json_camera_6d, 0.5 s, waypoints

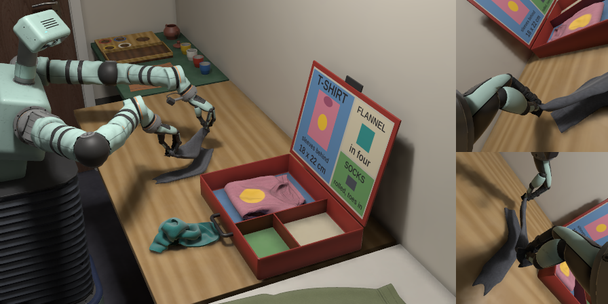R -187 -4 1960, 6 87 48, 90 -26 35, 0, tips 14 39 101, 18 47 105, 7 47 105. L -76 -89 2097, 7 87 49, -98 -2 18, 0, tips 9 -35 104, 18 -39 105, 3 -43 106. Base. Camera 1882, -2 -86 -51
{"right": {"position": [-0.187, -0.004, 1.960], "rotation": [-0.430, -0.414, 0.802, 0.901, -0.258, 0.349], "gripper": 0.000, "thumb": [0.014, 0.039, 0.101], "index": [0.018, 0.047, 0.105], "middle": [0.007, 0.047, 0.105]}, "left": {"position": [-0.076, -0.089, 2.097], "rotation": [-0.171, 0.494, -0.852, -0.983, -0.024, 0.183], "gripper": 0.000, "thumb": [0.009, -0.035, 0.104], "index": [0.018, -0.039, 0.105], "middle": [0.003, -0.043, 0.106]}, "base": [0.000, 0.000, 0.000]}

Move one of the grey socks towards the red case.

{"right": {"position": [-0.158, 0.021, 1.953], "rotation": [-0.385, -0.190, 0.903, 0.875, -0.387, 0.292], "gripper": 0.000, "thumb": [0.018, 0.065, 0.084], "index": [0.016, 0.023, 0.092], "middle": [0.004, 0.034, 0.098]}, "left": {"position": [-0.046, -0.064, 2.089], "rotation": [-0.191, 0.378, -0.906, -0.935, 0.210, 0.285], "gripper": 0.000, "thumb": [0.019, -0.073, 0.079], "index": [0.015, -0.015, 0.090], "middle": [0.005, -0.028, 0.097]}, "base": [0.000, 0.000, 0.000]}
